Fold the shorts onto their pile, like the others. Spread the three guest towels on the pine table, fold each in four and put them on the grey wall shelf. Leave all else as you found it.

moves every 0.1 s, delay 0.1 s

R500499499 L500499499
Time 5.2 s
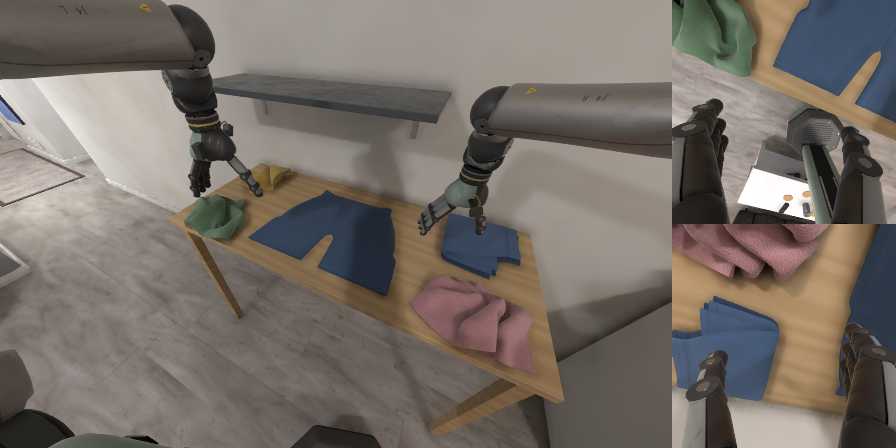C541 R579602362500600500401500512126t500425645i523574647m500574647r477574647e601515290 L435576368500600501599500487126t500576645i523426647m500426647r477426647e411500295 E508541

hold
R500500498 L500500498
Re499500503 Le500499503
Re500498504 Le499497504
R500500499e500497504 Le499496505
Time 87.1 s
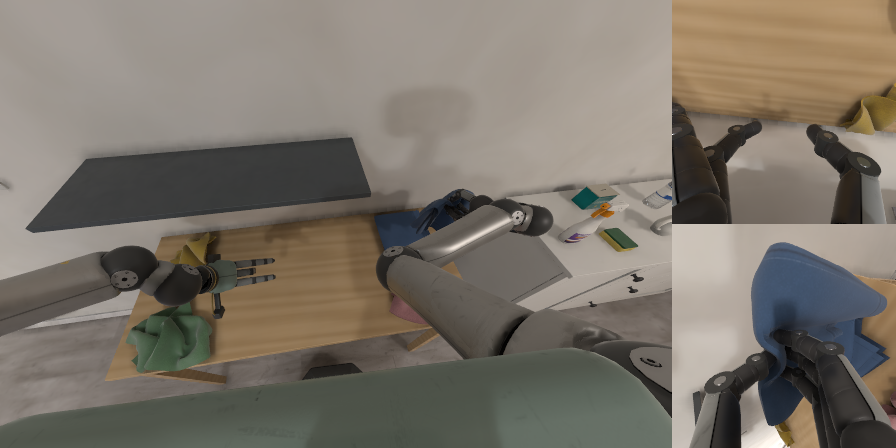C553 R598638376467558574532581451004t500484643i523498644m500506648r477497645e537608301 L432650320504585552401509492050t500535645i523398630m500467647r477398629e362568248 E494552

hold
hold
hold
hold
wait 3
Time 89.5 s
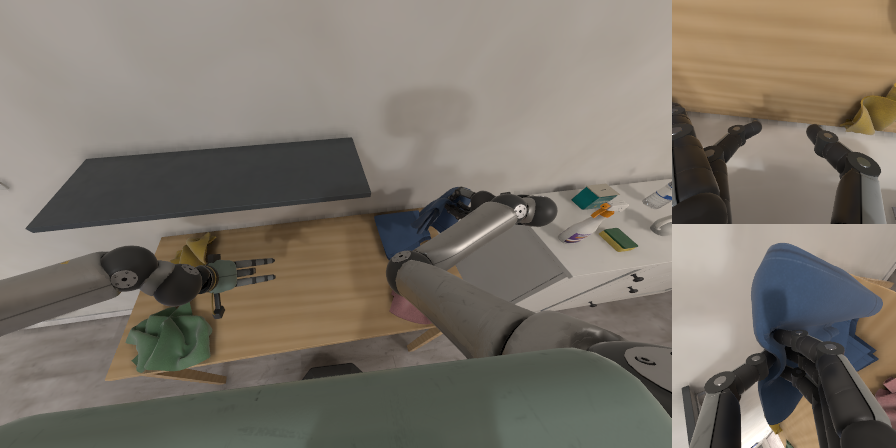C553 R599638378461563567542577452004t500484643i523498644m500506648r477497644e544612300 L432650320504585552401509492050t500535645i523398630m500467647r477398629e362568248 E494552

R503499505496489496500
R502498505497489496500
R503498505497489495500
R503498504496490495500
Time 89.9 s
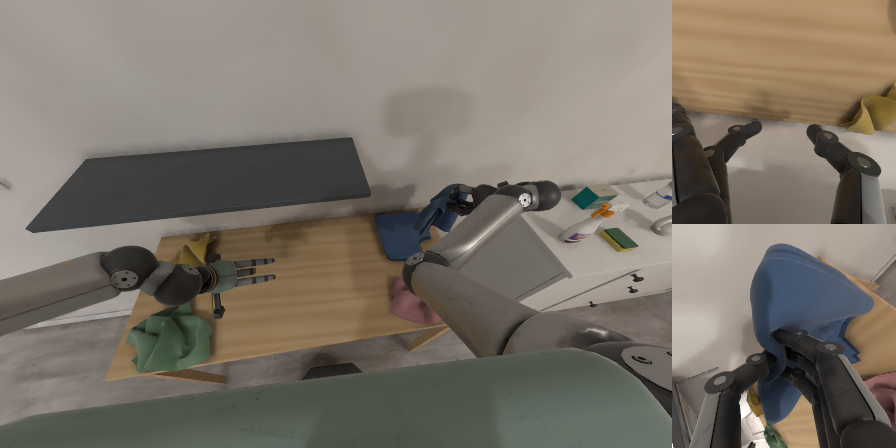C553 R600638381455570556555571456004t500484643i523498644m500506648r477497644e553613300 L431650320504585552401509492050t500535645i523398630m500467647r477398629e362568248 E494552

R503498504496489495500
R502499504496489495500
R502498505496489495500
R501498505496489496500
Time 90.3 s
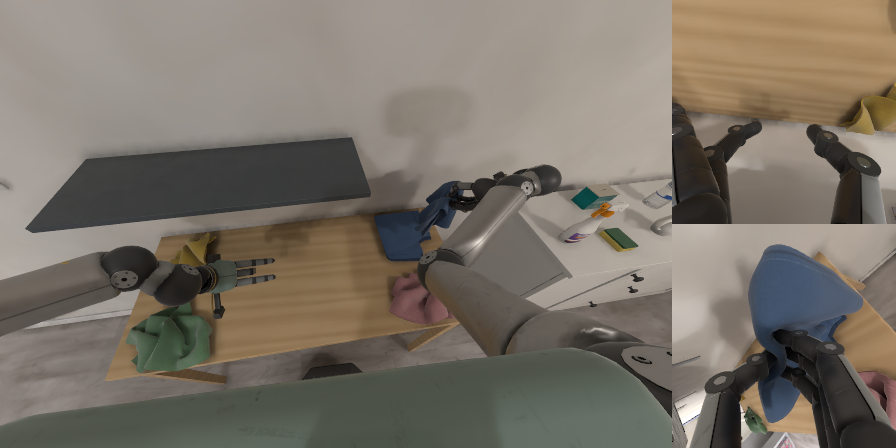C553 R600638383453577544567563462004t500484643i523498644m500507648r477497644e561612302 L431650320504585552401509492050t500535645i523398630m500467647r477398629e362568248 E494552

R502498505497489495500
R502498505497489495500
R501498504497490495500
R501499504498490494500
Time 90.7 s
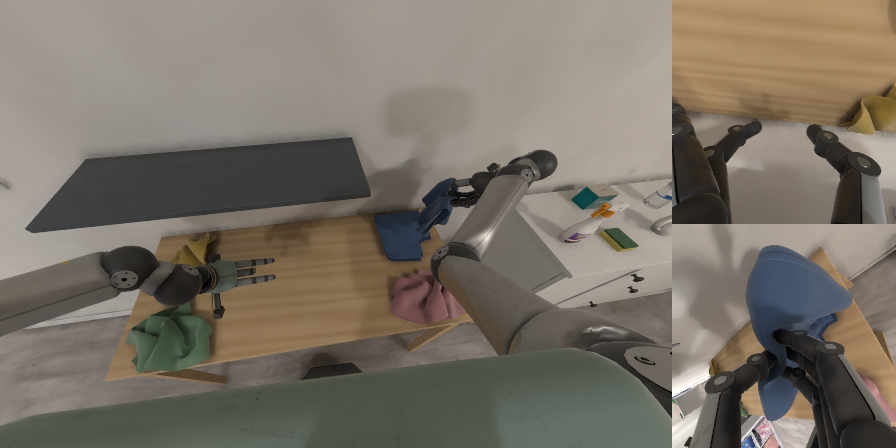C553 R601638385453582532577556469004t500485643i523498644m500507648r477497645e568609304 L431650320504585552401509492050t500535645i523398630m500467647r477398629e362568248 E494552

R501499504498489494500
R501499504498489494500
R501499504498489495500
R501500505497489495500
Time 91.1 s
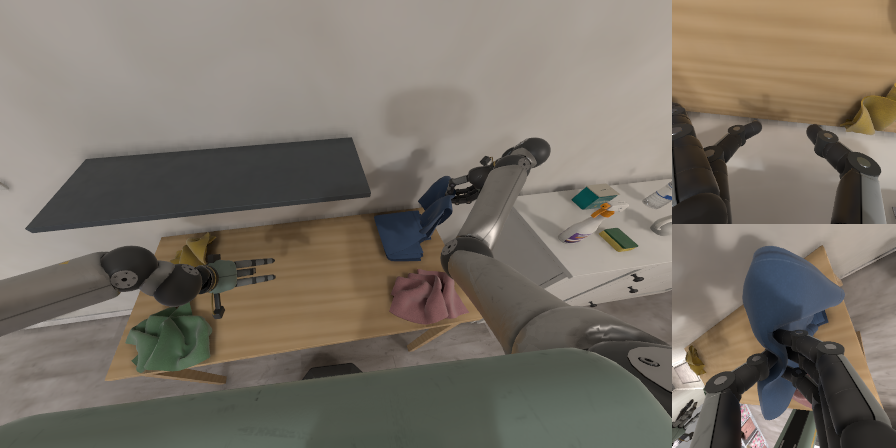C553 R601638387457588520587547482004t500485643i523498644m500507648r477497645e573606306 L431650320504585552401509492050t500535645i523398630m500467647r477398629e362568248 E494552

R501500505497489494500
R500500504498489494500
R500500504498489494500
R500500504498489495500t500521490
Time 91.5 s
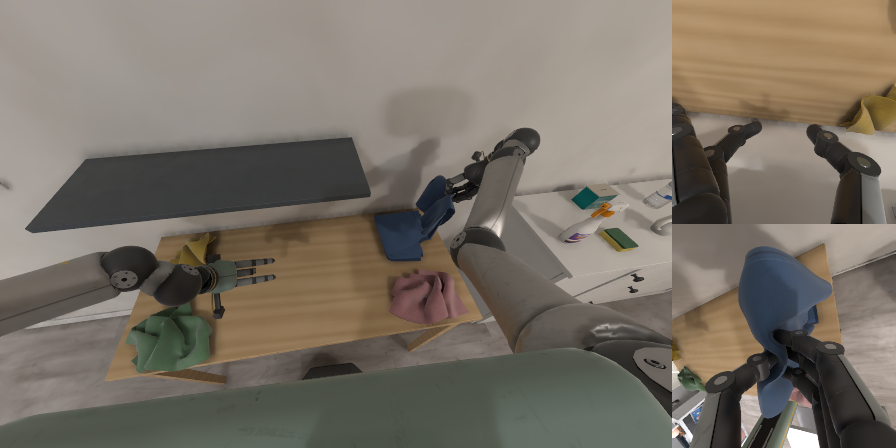C553 R602639390462592509592539496004t500485643i523498644m500507648r477497645e577602309 L431650320504585552401509492050t500535645i523398630m500467647r477398629e362568248 E494552

R501500503498490495500
R501500503498491495500
R500501503498492495500
R500499502499493496500
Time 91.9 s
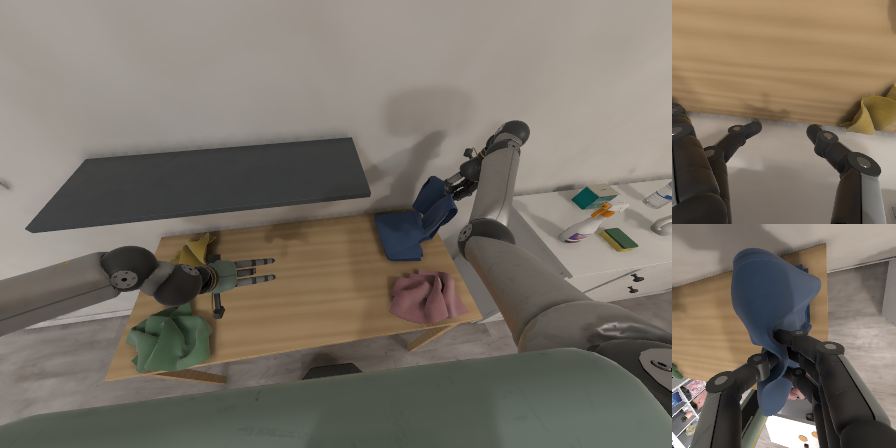C553 R602640392469595500595531509004t500486643i523498644m500508649r477497645e580597311 L431650320504585552401509492050t500535645i523398630m500467647r477398629e362568248 E494552

R499499500499495498500
hold
hold
hold
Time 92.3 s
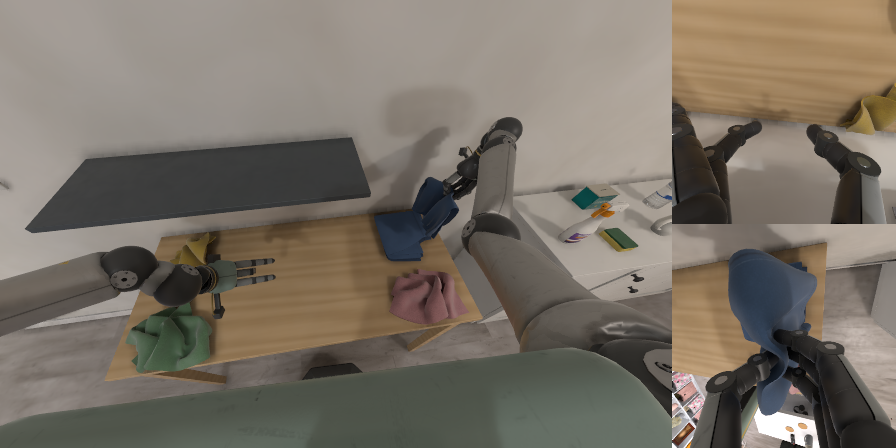C553 R602640392473596496595527515004t500486643i523498644m500508649r477497645e581595312 L431650320504585552401509492050t500535645i523398630m500467647r477398629e362568248 E494552

hold
hold
R499498499
hold
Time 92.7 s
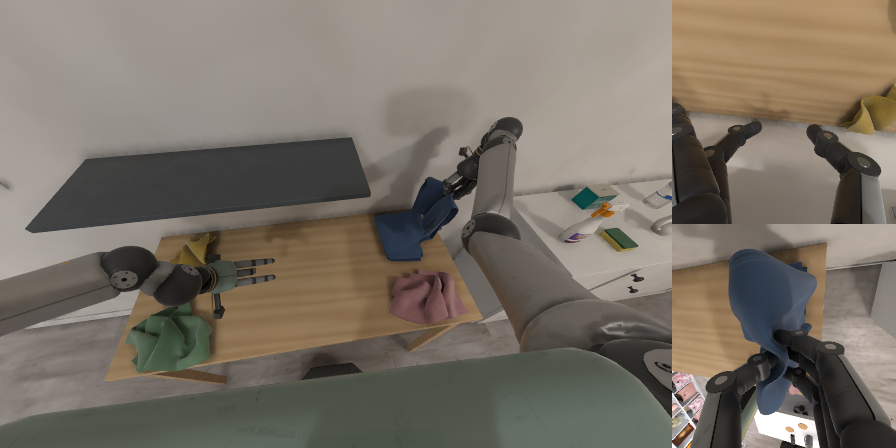C553 R602640392473596496595528515004t500486643i523498644m500508649r477497645e581595312 L431650320504585552401509492050t500535645i523398630m500467647r477398629e362568248 E494552

hold
hold
hold
hold
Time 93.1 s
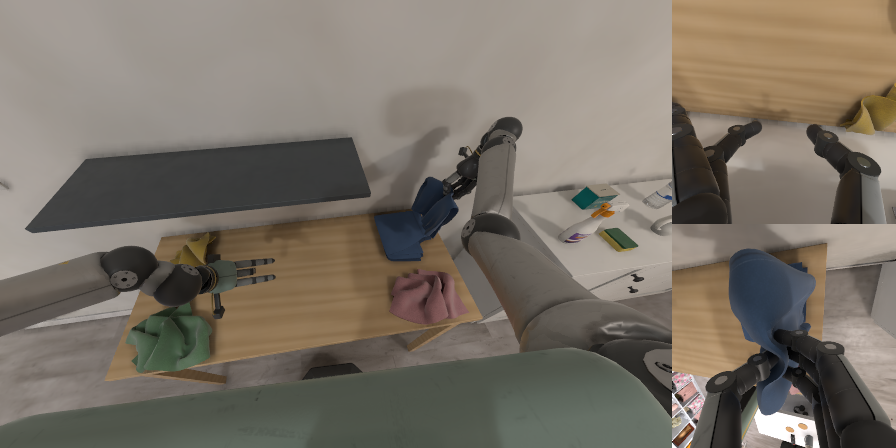C553 R602640393473596496595528515004t500486643i523498644m500508649r477497645e581595312 L431650320504585552401509492050t500535645i523398630m500467647r477398629e362568248 E494552

hold
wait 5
R500499498
R499501498500499499500
R497504499500499498500
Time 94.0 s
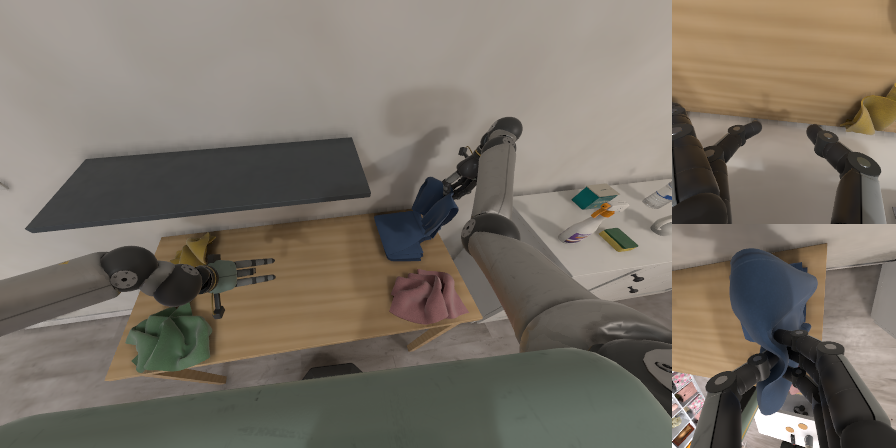C553 R602640393473596496595528515004t500486643i523498644m500508649r477497645e581595312 L431650320504585552401509492050t500535645i523398630m500467647r477398629e362568248 E494552

R495507499501500496500
R493509498501500495500
R491511498501500495500
R491512498501500494500
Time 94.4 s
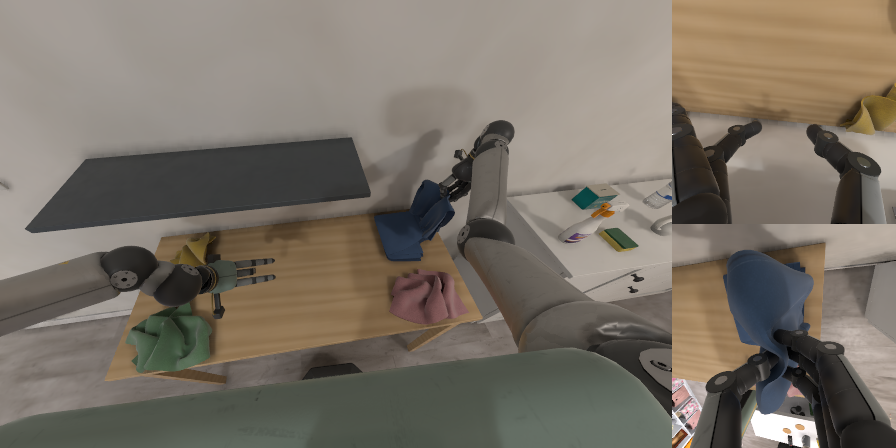C553 R600644392478597496596522516004t500486643i523498644m500508649r477497645e579598311 L431650320504585552401509492050t500535645i523398630m500467647r477398629e362568248 E494552

R490513497501500493500
R488512497501500493500
R487511497501500494500
R487511497501500494500
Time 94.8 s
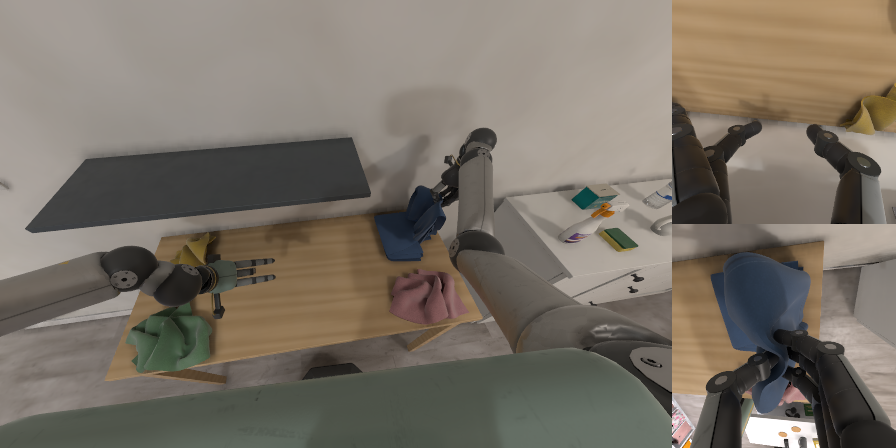C553 R595649392488599498598512516004t500486643i523498644m500508649r477497645e576604307 L431650320504585552401509492050t500535645i523398630m500467647r477398629e362568248 E494552

R486511496501500494500m500480490
R486510496501500494500
R487510497501500494500
R487510497501500494500
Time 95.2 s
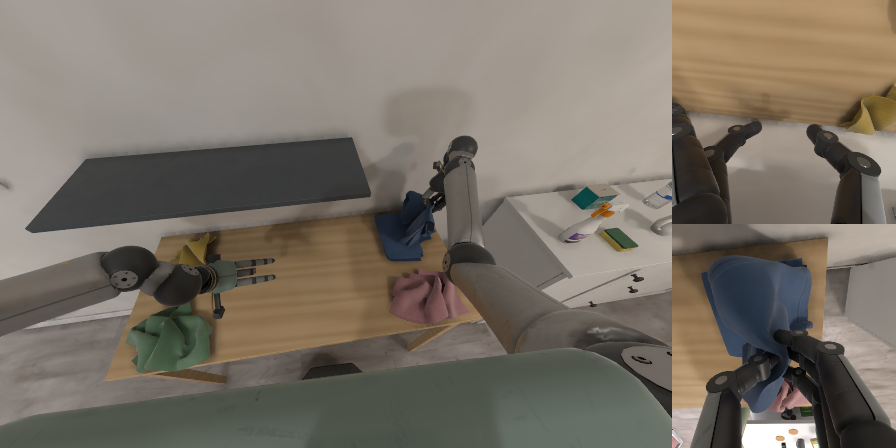C553 R589655391497600499599503516004t500487643i523498644m500508649r477497645e574610303 L431650320504585552401509492050t500535645i523398630m500467647r477398629e362568248 E494552

R486510497501500493500
R486511496501500493500
R487510497502499494500
R487510497501499494500
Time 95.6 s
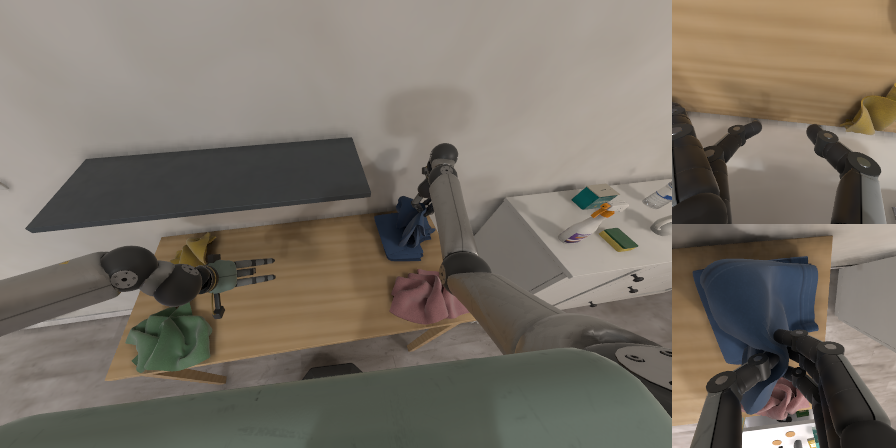C553 R584660390508600501598492516004t500487643i523498644m500508649r477497645e573613300 L432650320504585552401509492050t500535645i523398630m500467647r477398629e362568248 E494552

R486510497501500493500
R486510497501500493500
R486510496501500494500
R487510496501500494500
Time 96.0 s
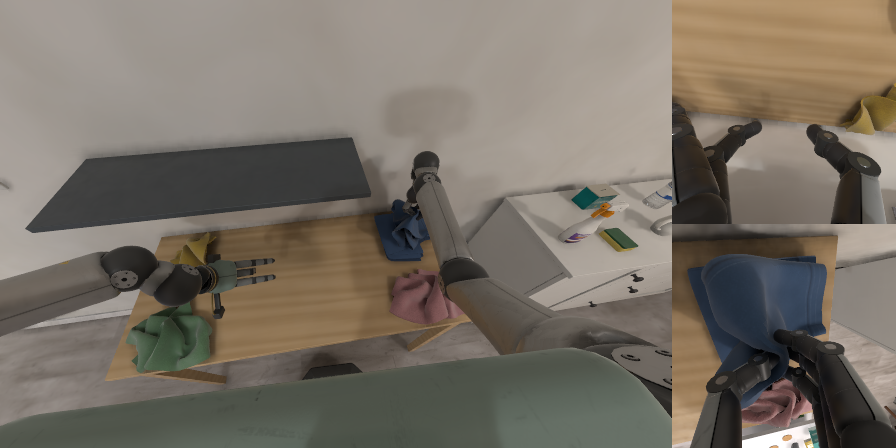C553 R578664389518598503597482516004t500487642i523498644m500508649r477497645e572616298 L432650320504585552401509492050t500535645i523398630m500467647r477398629e362568248 E494552

R487510497501500493500
R487511497501500493500
R487511497502500493500
R487511497502500493500
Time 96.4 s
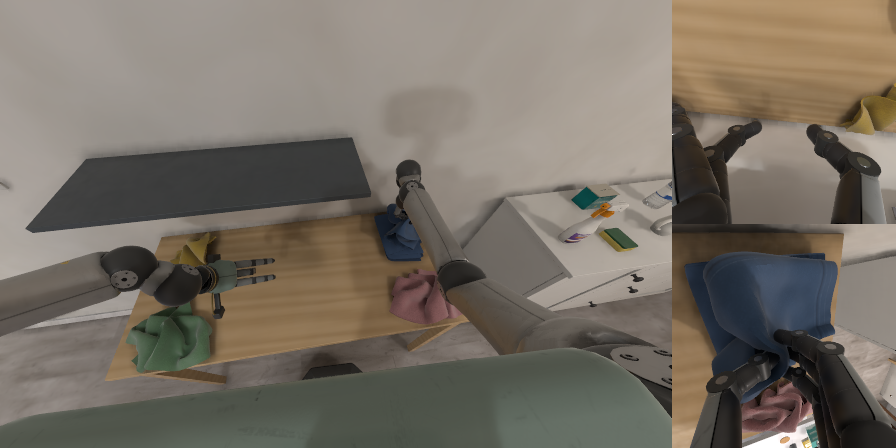C553 R572669388528596504595472515004t500487642i523498644m500508649r477498645e572616297 L432650320504585552401509492050t500535645i523398630m500467647r477398629e362568248 E494552

R487511497501500493500
R487511497501500493500
R487512497501500492500m500479490
R487512497501500492500
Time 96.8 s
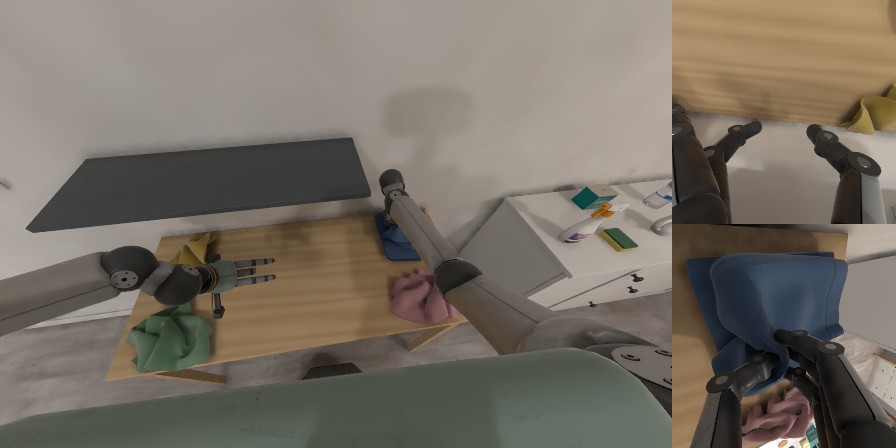C553 R566674387538592506591461515003t500487642i523499644m500509649r477498645e570616297 L432650320504585552401509492050t500535645i523398630m500467647r477398629e362568248 E494552

R488512497501500492500
R488512497501500492500i500492496
R488512497502499493500
R488512497502499493500
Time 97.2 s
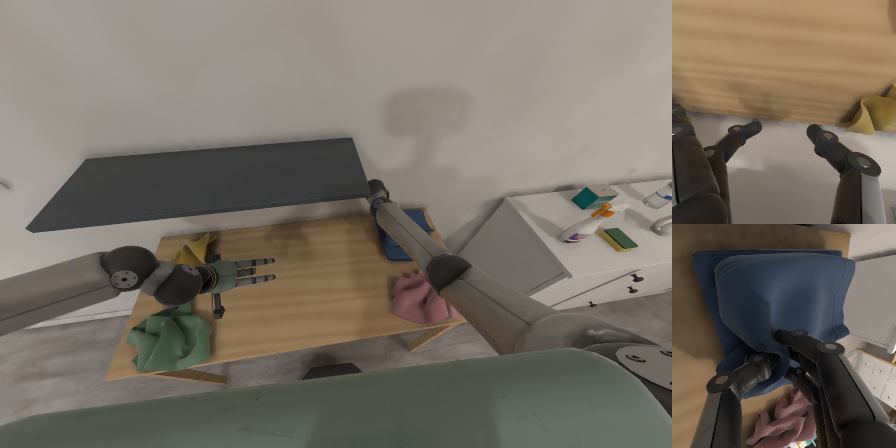C553 R561679386549587507586451514003t500488642i523499644m500509649r477498645e566614300 L432650320504585552401509492050t500535645i523398630m500467647r477398629e363568248 E494552

R490512497501500493500r500489494
R491510498501500494500
R494507498501500496500
R496506497500500497500
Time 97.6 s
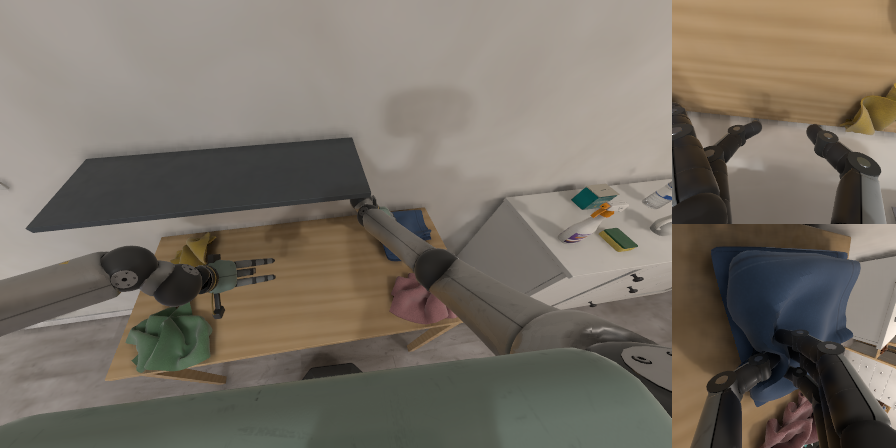C553 R556685386558581510580441513004t500488642i523499644m500509649r477498645e558612302 L432650320504585553401509492050t500535645i523398630m500467647r477398629e362568248 E494552

hold
hold
hold
R498501498
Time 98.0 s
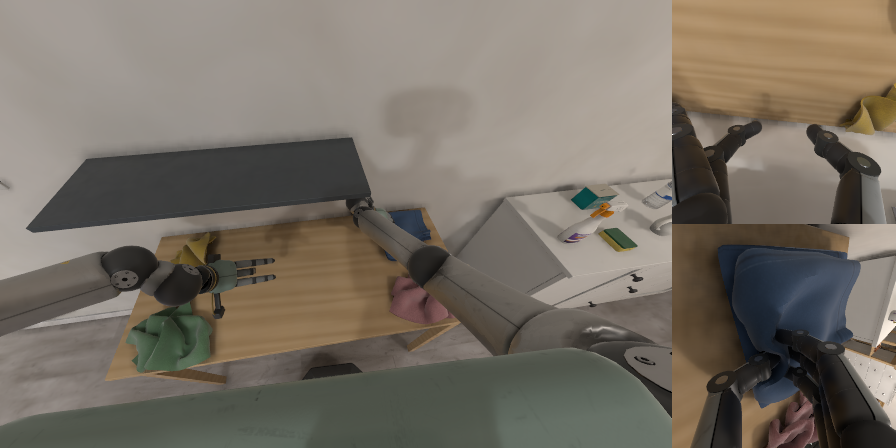C553 R555686386561578510577438512004t500488642i523499645m500510649r477499646e555611303 L432650320504585553401509492050t500535645i523398630m500467647r477398629e363568248 E494552

R497500497
R496499497
R496499497
R497499498
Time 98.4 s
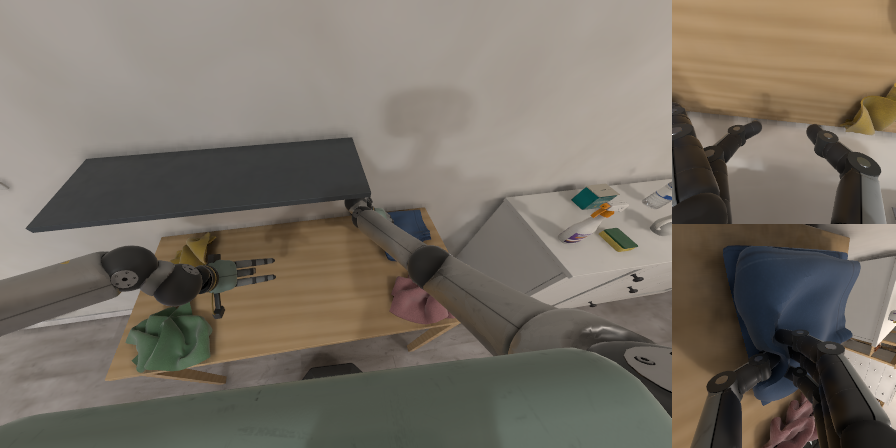C553 R553685386561578510577438513004t500488642i523499645m500510649r477499646e555611303 L432650320504585552401509492050t500535645i523398630m500467647r477398629e363568248 E494552

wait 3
R500500498t500517492i500494497m500481491r500491495
R500499498t500506498i500506500m500494495r500504499
R499499498t500493502i500519502m500509498r500517501
R499498498t500488503i500517501m500512498r500523501
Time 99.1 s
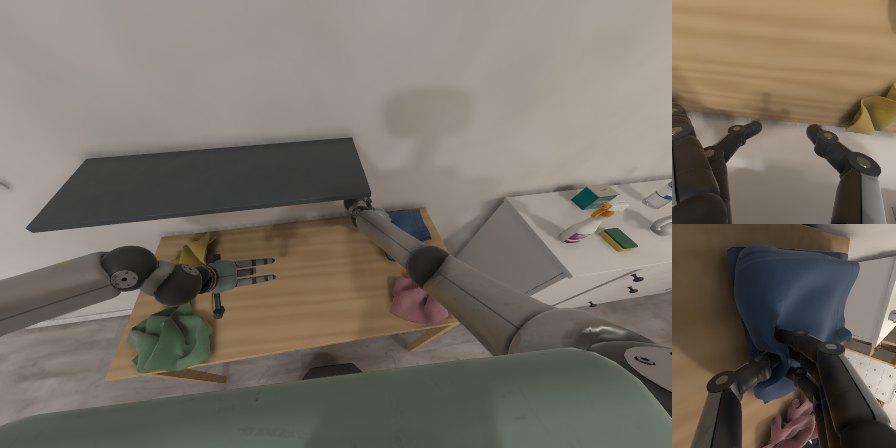C553 R553685385561578510577438513004t500488642i523500645m500510649r477499646e555611303 L432650320504585552401509492050t500535645i523398630m500467647r477398629e362568248 E494552

R499497498t500486503i500521502m500512498r500522501
R500497498t500488502i500512501m500510498r500514500
R500497498t500491501i500506500m500504499r500505500
R500497498t500493501i500501500m500501500
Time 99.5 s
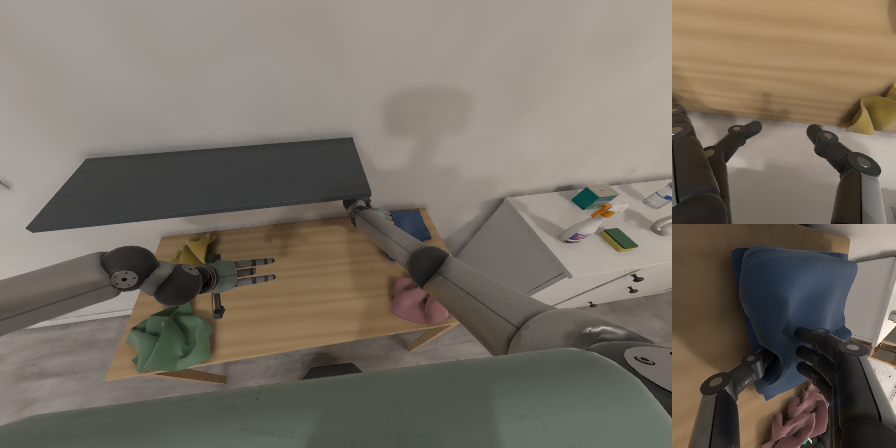C553 R552684385561579510578438513027t500477645i523522647m500523647r477523647e555611303 L432650320504585552401509492050t500535645i523398630m500467647r477398629e363568248 E494552

R500497498r500499500
R500498499
Rm500499500
Rt500499500
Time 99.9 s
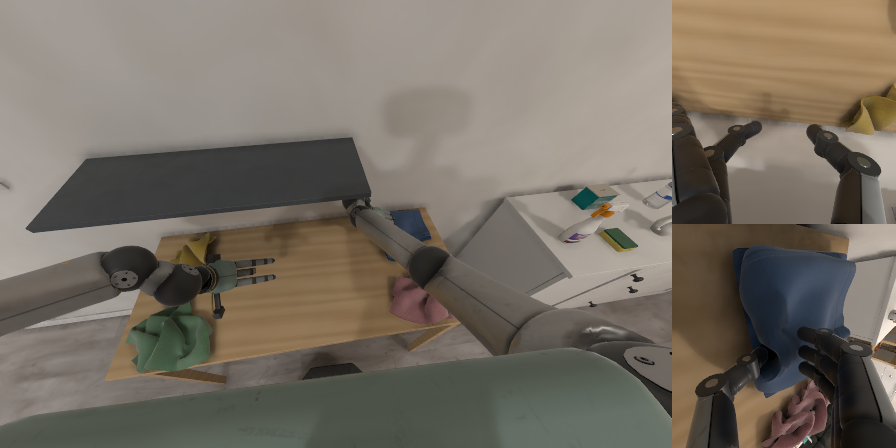C553 R551684385561579510578438513034t500472645i523523647m500524646r477524647e556611303 L432650320504585552401509492050t500535645i523398630m500467647r477398629e363568248 E494552

hold
Rt500501500
hold
Rt500501500
R502499499t500502500
R503499499
Rt500502500
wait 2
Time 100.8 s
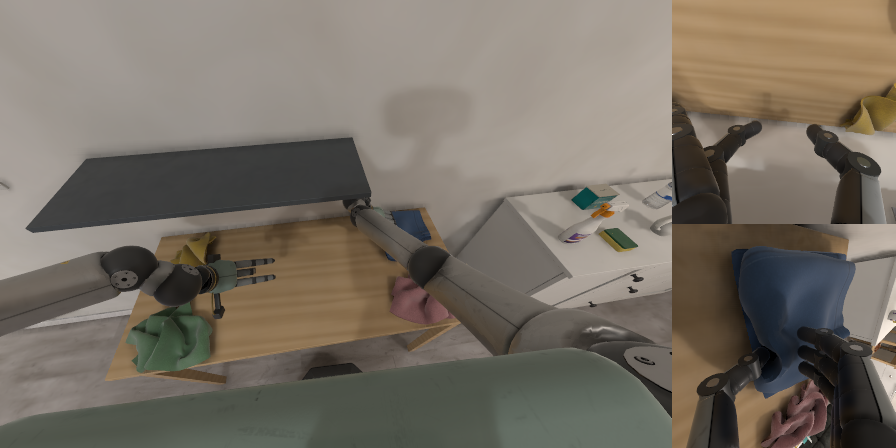C553 R552683385561579510578438513031t500475645i523523647m500523646r477524647e556611303 L432650320504585552401509492050t500535645i523398630m500467647r477398629e363568248 E494552

R497499498t500501499
R492498497
R487497496
R484497495
R482496494501499501500t500499500
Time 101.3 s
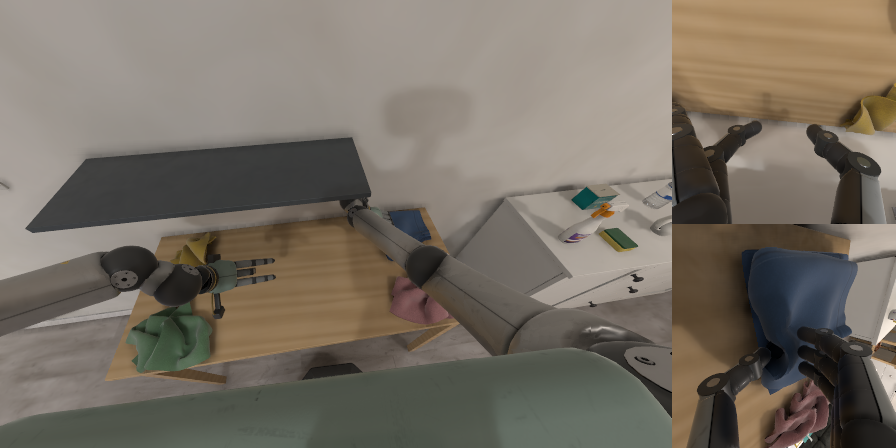C553 R548683384561579510578438513029t500476644i523523647m500523646r477524647e554611303 L432650320504585552401509492050t500535645i523398630m500467647r477398629e363568248 E494552

R482495493502497502500
R485494488503494504500
R487493482504492505500t500500501
R490493476504491506500
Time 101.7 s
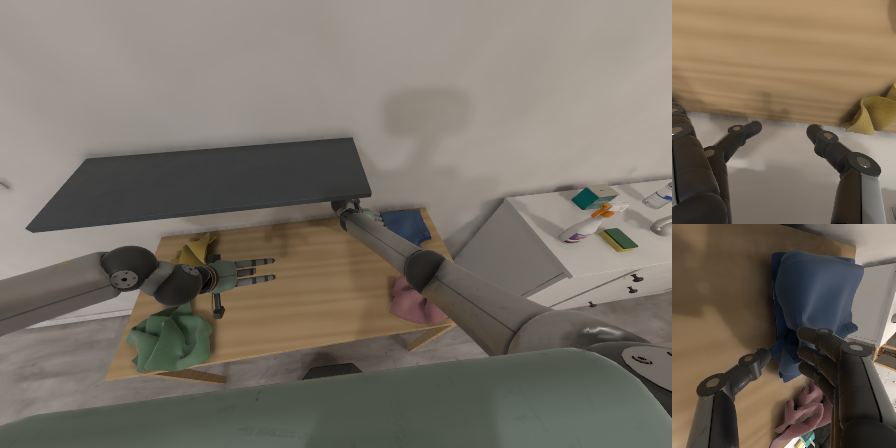C553 R540681381558580515579440515030t500475644i523523647m500523646r477524647e556614300 L432650320504585552401509492050t500535645i523398630m500467647r477398629e363568248 E494552

R492493474504490507500
R496493474503490507500
R500491476502490507500
R503490478501490506500
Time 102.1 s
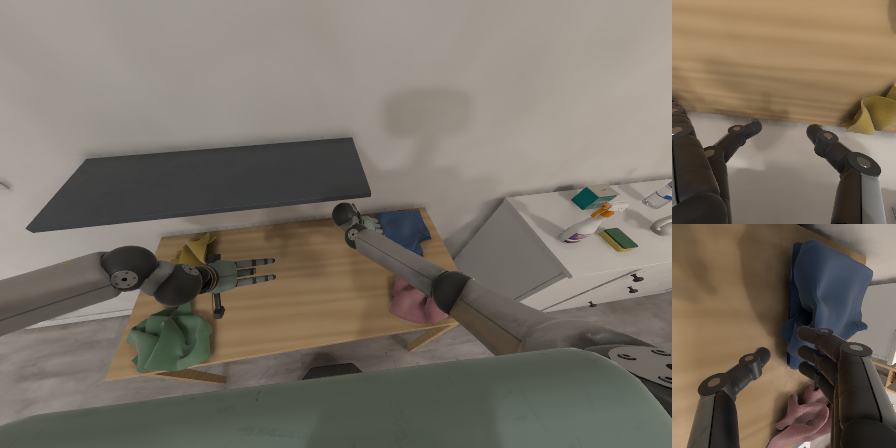C553 R536678371546584528582448524030t500475645i523523647m500523646r477524647e571621291 L432650320504585553401509493050t500535645i523398630m500467647r477398629e362568248 E494552

R505490479499490506500
R505489479498489506500e518511472
R505487479498489506500e515512470
R505486479498489506500
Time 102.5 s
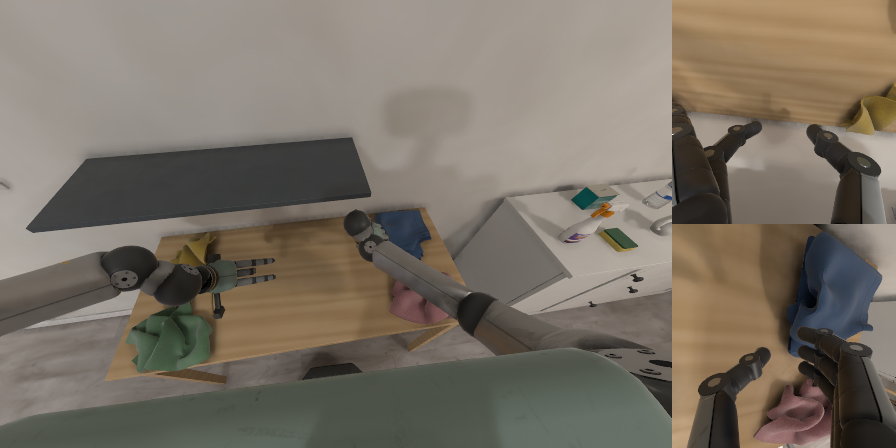C553 R537674362533588533581456537030t500475645i523523647m500523646r477524647e583625280 L432650320504585552401509493050t500535645i523398630m500467647r477398629e362568248 E494552

R504486479498489506500
R504487481498491505500
R504488484499492504500
R503491488499494503500
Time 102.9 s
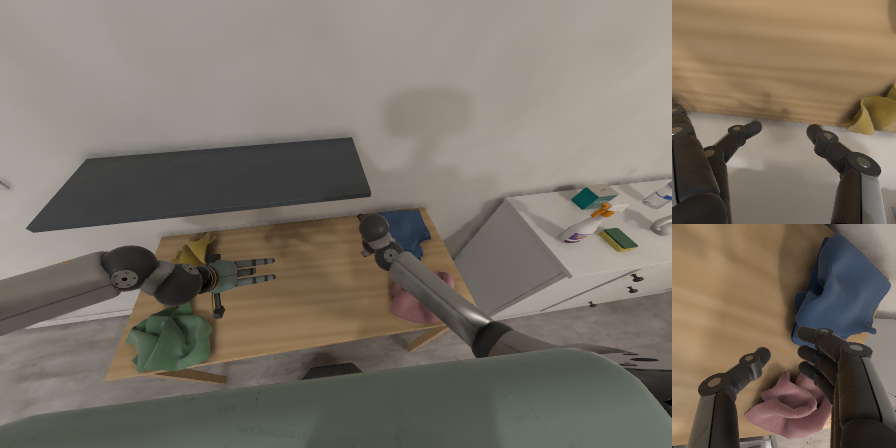C553 R538668353519592535578464551030t500475645i523523647m500523646r477524647e587630267 L432650320504585552401509492050t500535645i523398630m500467647r477398629e362568248 E494552

R502493491499496502500
R501496495
R501499498500499500500
hold
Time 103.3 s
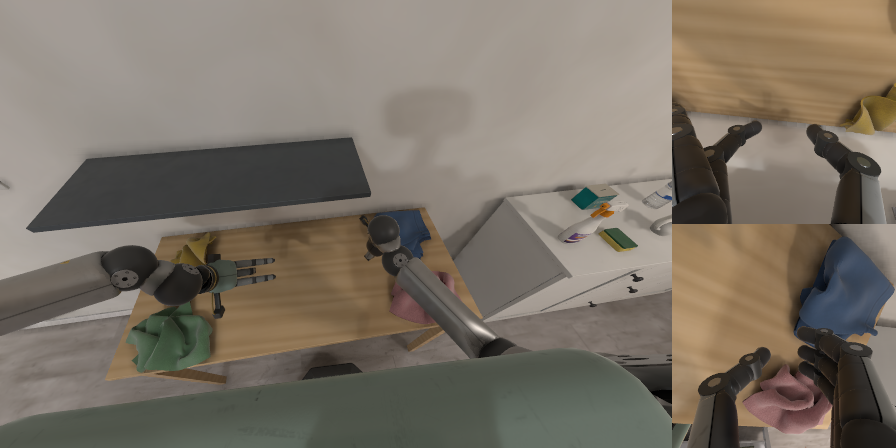C553 R539665350514593535575467557030t500475645i523523647m500523646r477524647e587632262 L432650320504585552401509492050t500535645i523398630m500467647r477398629e362568248 E494552

hold
L504501502501500500500t500499500m500502500
L506504505501499500500t500495500m500505500
L510507509502498500500
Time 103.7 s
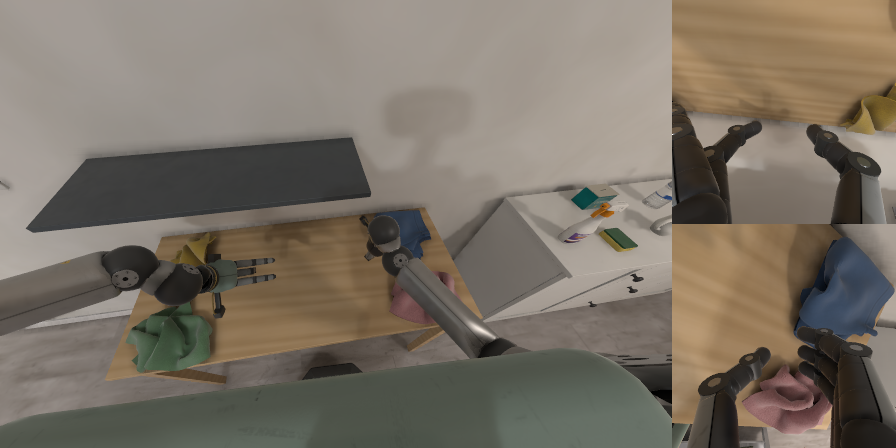C553 R539665350514593535575467557030t500475645i523523647m500523646r477524647e587632261 L432651321504585553401509493050t500535645i523398630m500467647r477398629e363568249 E494552

L513510513503497500500
L515512515504497499500t500494499i500501500m500510498r500501501
L517513517505497499500t500499500i500500499m500501500r500499500
L518514517505497500500t500499500i500498498
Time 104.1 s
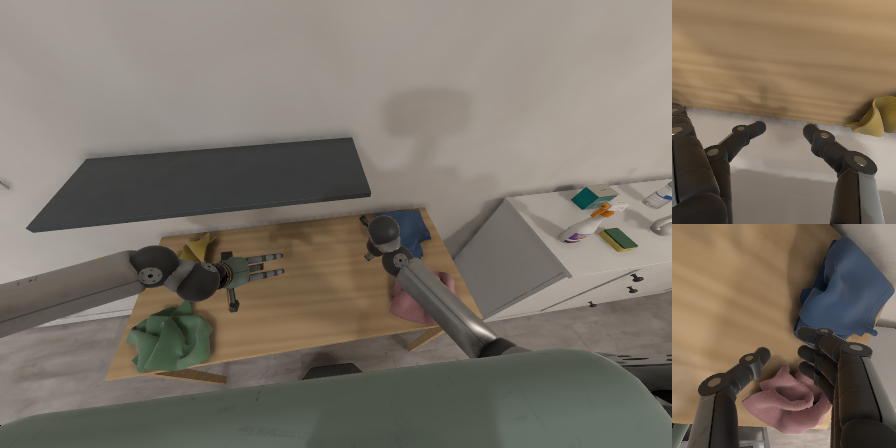C553 R539665350514593535575467557030t500475645i523523647m500523646r477524647e587632261 L437655326502583556401510489040t500530645i523398630m500473646r477398629e366574255 E494552

L518514518504497500500i500498498m500496501
L517513518504497499500
L518513518505497499500i500496496
L518514518505497499500i500497498e516514517
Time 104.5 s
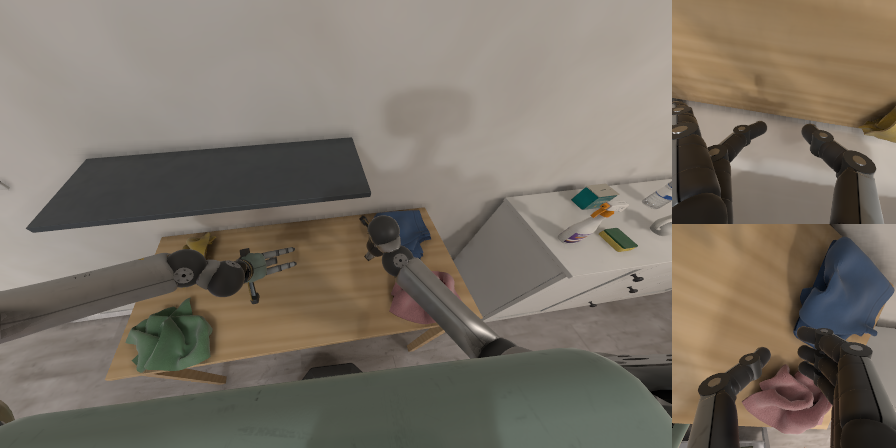C553 R539665349514593535575467557030t500475645i523523647m500523646r477524647e587632261 L444662335500579561402512485039t500529645i523401632m500473647r477398630e372582262 E494552

L518514518505497499500e517511519
L517513518505497499500i500496496
L516513518504496500500i500498498
L516512516504497500500
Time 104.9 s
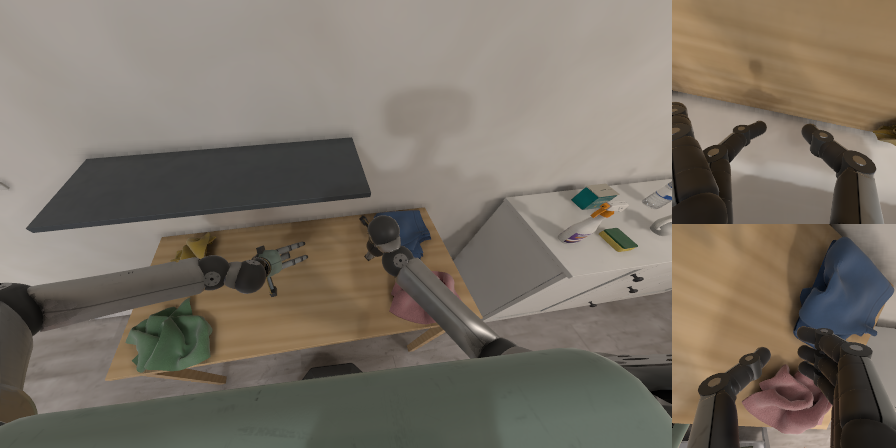C553 R539665349514593535575467557030t500475645i523523647m500523646r477524647e587632261 L451668344498575567403514481039t500529645i523399630m500472647r477398630e379588270 E494552

L514510513504498499500
L510507510503498499500
L507505507
L504503502501500500500
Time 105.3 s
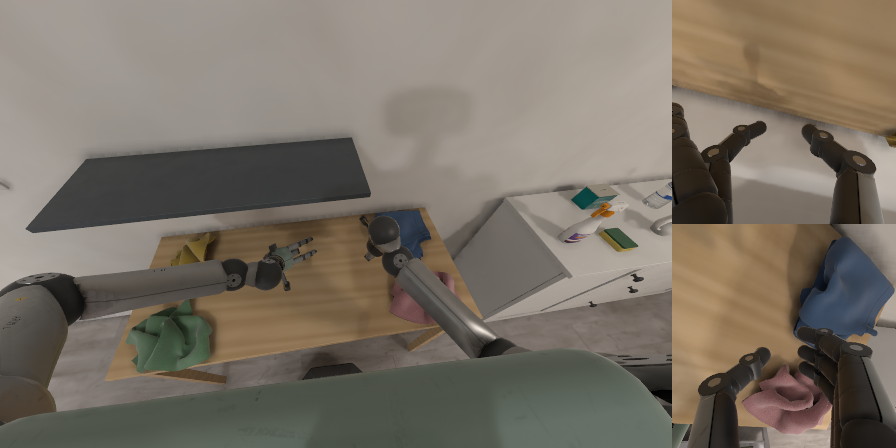C553 R539665349514593535575467557030t500475645i523523647m500523646r477524647e587632261 L456673350495572570404515478039t500529645i523398629m500472647r477398630e386592276 E494552

L501500500
hold
hold
R500499499
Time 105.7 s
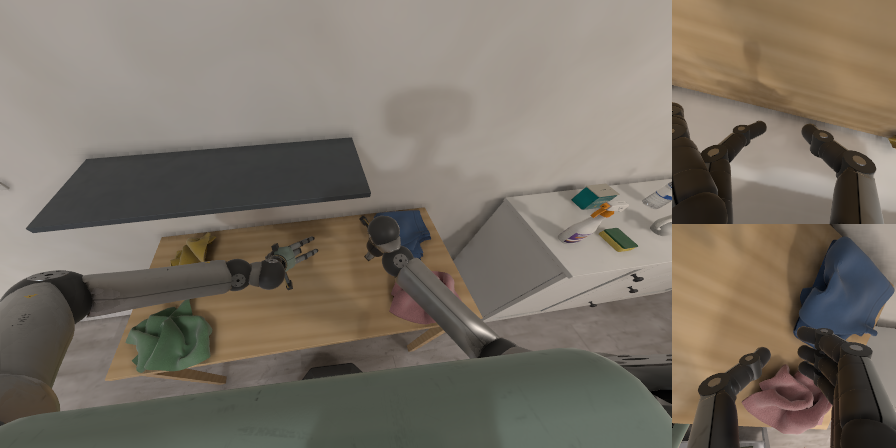C553 R539665349514593535575467557030t500475645i523523647m500523646r477524647e587632261 L458674351495571571404516477039t500529645i523398629m500472647r477398630e387592277 E494552

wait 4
Le500506495
Le499516485
Le500524478
L500499499e502526476
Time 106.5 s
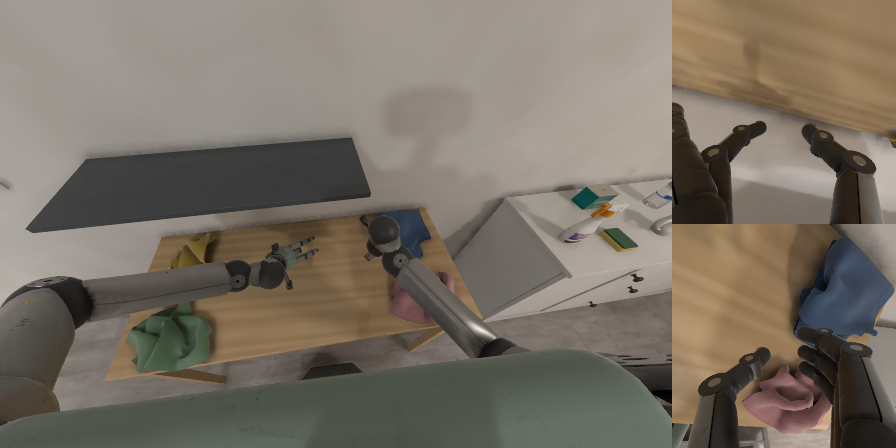C553 R539665349514593535575467557030t500475645i523523647m500523646r477524647e587632261 L458674351495571570404516477039t500529645i523398629m500472647r477398630e387595273 E494552

Le504525476
L501499499e506524476
L501499499e509524476
L501499500501500500500e511524476
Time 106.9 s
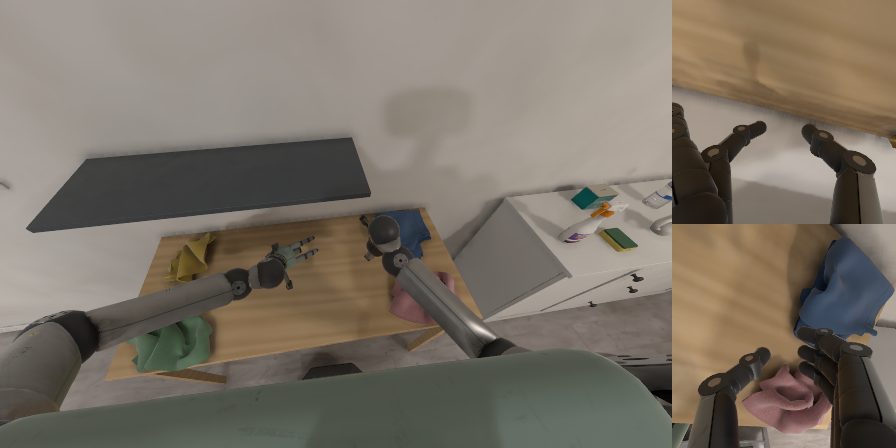C553 R539665349514593535575467557030t500475645i523523647m500523646r477524647e587632261 L458674351495571570404516477039t500529645i523398629m500472647r477398630e388606263 E494552

Le513524477
L501499500e515524477
L501498500e518524476
Le521522476
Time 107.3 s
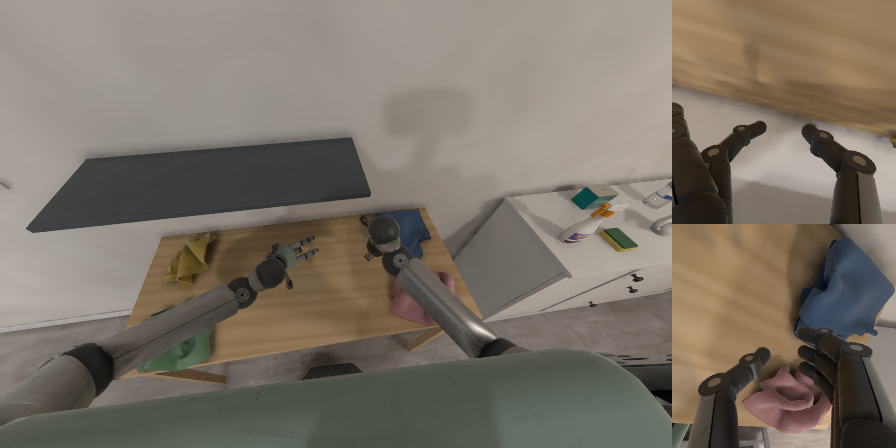C553 R539665349513593535575467557030t500475645i523523647m500523646r477524647e587632261 L458674351495571570404516477039t500529645i523398629m500472647r477398630e394617252 E494552

Le524522476
L501498499e527521476
L501498500e530521477
Le533519478
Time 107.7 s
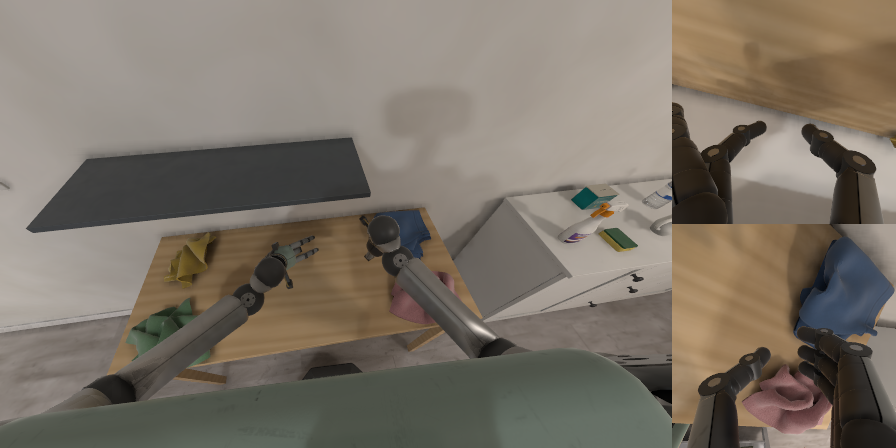C553 R539665349514593535575467557030t500475645i523523647m500523646r477524647e587632261 L458674351495571570404516477039t500529645i523398629m500472647r477398630e404627241 E494552

L500499500e535517479
Le525510486
L499499499
L499499499
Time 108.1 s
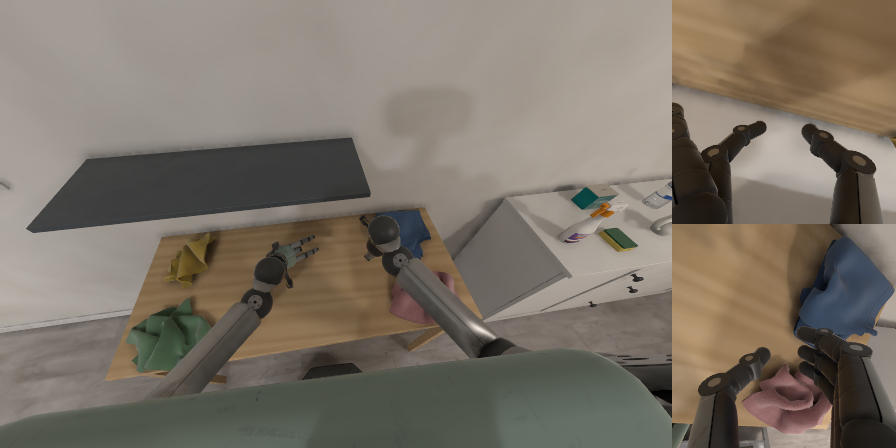C553 R539665350513593535575467557030t500475645i523523647m500523646r477524647e587632261 L458674351495572570404516477039t500529645i523398629m500472647r477398630e418634232 E494552

L500500499501500500500
hold
L500499499 B500499499
B502492492
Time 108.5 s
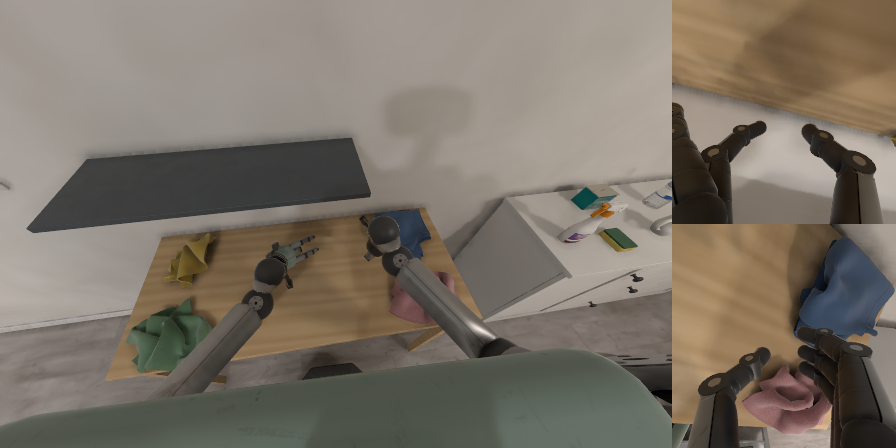C553 R539665350514593535575467557030t500475645i523523647m500523646r477524647e587632261 L458674351495571570404516477039t500529645i523398629m500472647r477398630e418634232 E494552

B506479480
B510465468
B512454459
B513446452
